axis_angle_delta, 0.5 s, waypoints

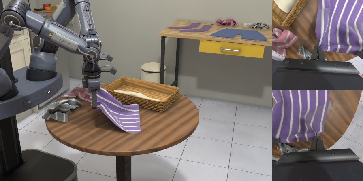R 531 -56 124, 0 0 -100, 59 -80 0, 2. L 434 77 122, 0 0 -100, 63 -78 0, 2. Camera 1275 -1134 731, -42 82 -39, 89 45 0

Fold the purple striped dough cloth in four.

right position: -2.0 -1.0 4.2; rotation: 0.01 0.02 -1.00 8.7; gripper: 0.5
left position: 0.2 0.5 4.3; rotation: 0.04 0.00 -1.00 10.1; gripper: 0.0
